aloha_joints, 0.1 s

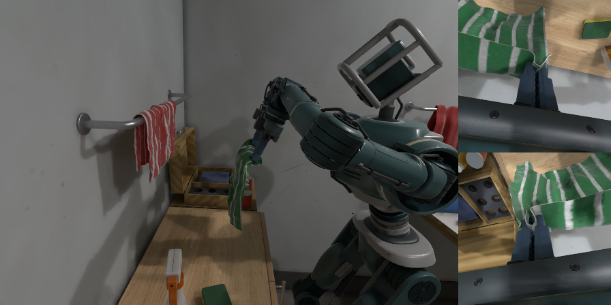R joints 112 42 -78 121 96 -101 82, 399 -141 339, 37 -2 -93, 6 100 0, 3. L joints 111 23 -79 109 93 -99 84, 415 34 340, 38 -1 -93, 5 100 1, 2. Torso joints 391. Base. Camera 513 781 585, -2 -95 -30, -100 1 3
[1.940, 0.395, -1.384, 1.905, 1.617, -1.733, 1.467, 0.02, 1.954, 0.735, -1.369, 2.111, 1.676, -1.767, 1.439, 0.02, 0.391, 0.000, 0.000, 0.000]

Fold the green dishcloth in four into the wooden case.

[1.940, 0.394, -1.385, 1.905, 1.616, -1.733, 1.466, 0.00, 1.954, 0.735, -1.369, 2.111, 1.675, -1.767, 1.437, 0.00, 0.391, 0.000, 0.000, 0.000]
